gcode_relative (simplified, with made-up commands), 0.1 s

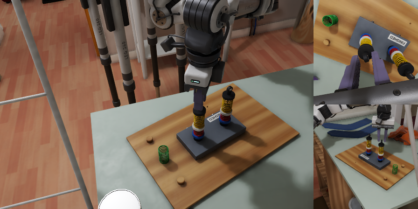R 690 -224 175, 0 0 -100, -58 82 0, 22. Base. Camera 1026 -535 624, -61 35 -71, 56 83 -8

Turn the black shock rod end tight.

G91 G1 X-4.9 Y1.7 Z14.1 A0.0 B0.0 C0.0 S33.7
